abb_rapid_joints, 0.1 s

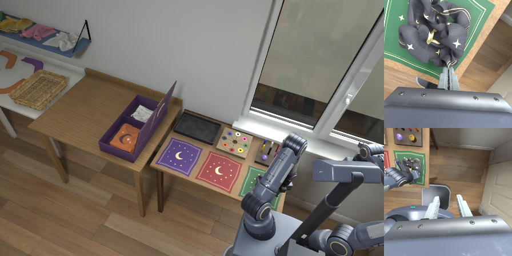R joints -65 -1 -36 101 -22 83 21, 359 -165 452, 14 0 -99, 17 -99 2, 39. L joints -30 58 -15 113 -18 18 60, 383 68 57, 0 0 -100, 36 -93 0, 2. Torso joints 570. Base. Camera -656 328 1564, 64 21 -74, 38 -92 7
T_ROB_R: MoveAbsJ [-64.9,-1.2,-36.2,101.4,-22.2,82.5,20.9], vmax, fine, tool0;
T_ROB_R: g_MoveTo 39.0;
T_ROB_L: MoveAbsJ [-29.9,58.0,-15.5,113.4,-18.3,17.6,59.8], vmax, fine, tool0;
T_ROB_L: g_MoveTo 1.8;
Set_torso [570.1];
Set_base [0.0,0.0,0.0];

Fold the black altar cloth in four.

T_ROB_L: MoveAbsJ [-28.6,53.7,-14.6,113.1,-19.0,22.0,57.0], vmax, fine, tool0;
T_ROB_L: g_MoveTo 0.0;
